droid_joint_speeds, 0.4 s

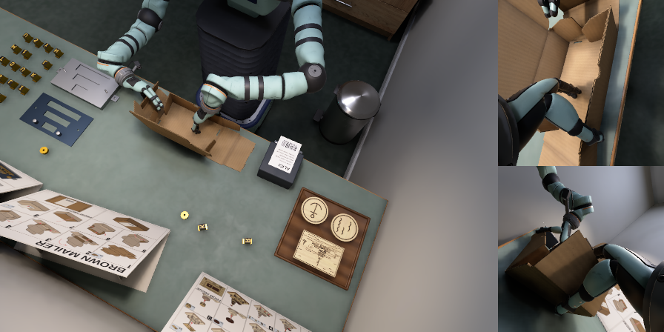R joints 46 12 1 79 108 -81 -46, 594 -38 71, 26 67 -70, 11 70 70, 81, tips 13 -13 102, 18 89 104, 3 90 105. L joints 78 52 -64 96 99 -88 52, 538 141 31, -29 21 -94, -78 52 35, 81, tips 13 6 103, 18 -88 105, 3 -88 105. Torso joints 175. Base. Camera 977 441 1022, -34 -9 -93, -46 88 8

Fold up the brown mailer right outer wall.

[-0.07, -0.11, -0.08, 0.03, 0.10, 0.56, -0.61, 0.08, 0.002, 0.005, 0.001, 0.000, 0.000, 0.000, 0.000, 0.000, 0.000, -0.01, -0.01, 0.00, -0.01, -0.01, 0.01, -0.01, 0.00, 0.000, 0.000, 0.000, 0.000, 0.000, 0.000, 0.000, -0.003, -0.002, 0.003, 0.000, 0.000, 0.000]
